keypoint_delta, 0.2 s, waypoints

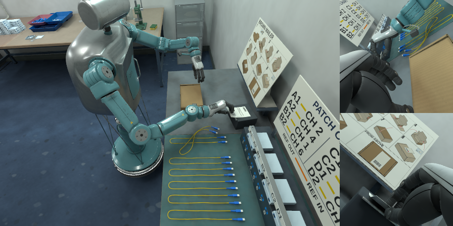R 272 725 667, 75 65 11, 65 -76 9, 0, tips 15 38 123, 21 53 125, 4 53 125. L 127 686 919, 5 99 -16, -32 17 93, 40, tips 15 -19 125, 21 -74 125, 4 -75 125. Base. Camera 1621, -5 73 68, 100 7 0

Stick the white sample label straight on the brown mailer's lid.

R481461497503497501497503501t500501500i500499500m500500500 L499499500499501504502500496t500500500i500500501m500499500 B500500500
